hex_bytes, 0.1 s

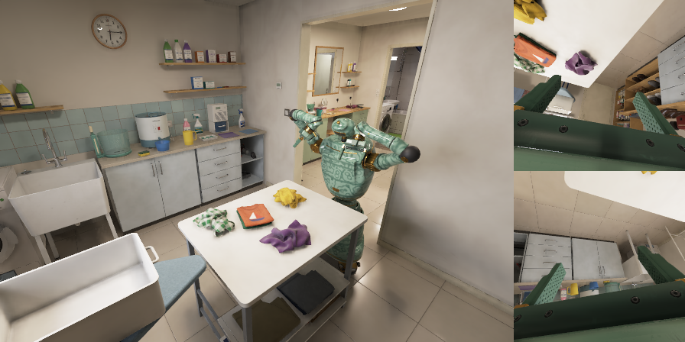R 278 497 1647, -59 78 20, -33 0 -95, 110. L 536 497 1292, -43 76 -48, 76 1 -65, 110. Base. Camera 1637, -1 40 92, 100 2 0

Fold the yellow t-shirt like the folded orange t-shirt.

800800800800800800000800800800800800800000814854800
